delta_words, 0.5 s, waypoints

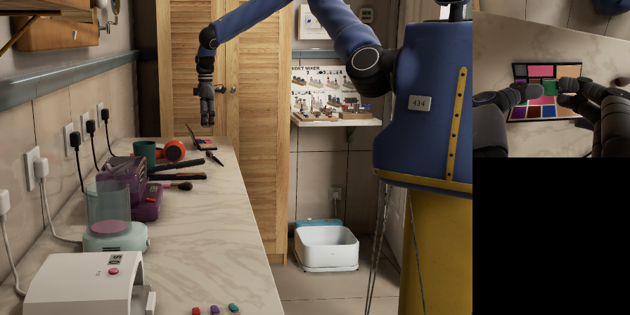R -123 353 2045, 1 100 -6, 17 -7 -98, 20, tips 0 -23 159, 15 20 160, -15 20 160. Base. Camera 441, 0 23 97, 100 0 0

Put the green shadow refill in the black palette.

R left 7 down 54 away 68 ccw 3 close 15t500506497i500496498m500496499 B500500500
